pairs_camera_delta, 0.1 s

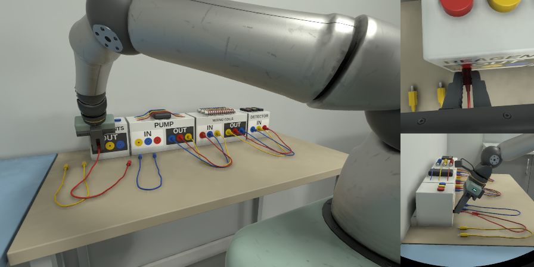R -353 43 742, -21 73 65, 91 -10 41, 12. Camera 1072, 1 -97 -25

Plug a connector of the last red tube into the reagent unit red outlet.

position x=+1 y=+0 z=-1 rotation rx=+0.5 ry=+0.0 rz=+0.2 grip=-12
